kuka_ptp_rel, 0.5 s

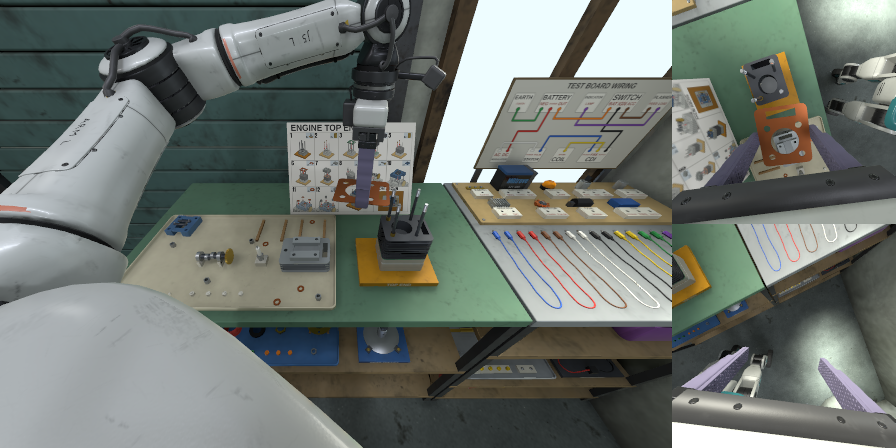R joints -27 129 46 102 -54 93 -142, 405 -302 299, 0 0 -100, 0 -100 0, 128. L joints 111 39 -93 85 -73 103 -18, 496 219 255, -2 -1 -100, -91 -42 2, 92. Torso joints 390. Base. Head 34 42. Camera 139 47 506, 62 42 -67, 56 -83 0

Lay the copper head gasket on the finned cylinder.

R: PTP_REL {A1 0.05, A2 0.12, A3 0.06, A4 0.08, A5 0.07, A6 -0.01, A7 0.15}
L: PTP_REL {A1 -2.47, A2 -18.82, A3 -0.63, A4 -22.62, A5 -1.33, A6 -1.50, A7 4.28}
L: GRIP(81.5)
